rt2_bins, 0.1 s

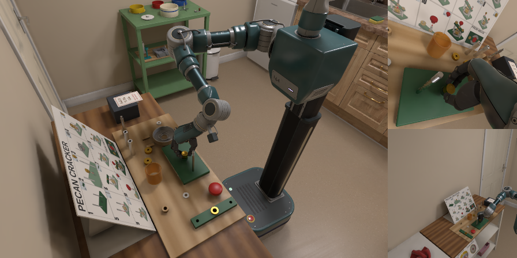R 497 2 58, 1 1 -100, 91 -42 0, 17, tips 16 30 124, 24 62 125, 6 62 125, -10 43 56, -22 42 51. Base. Camera 728 527 746, -32 -64 -70, -90 44 2

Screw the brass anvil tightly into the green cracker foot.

0 127 128 128 128 129 88 249 128 128 128 128 128 128 128 128 128 128 128 128 128 128 128 128 128 128
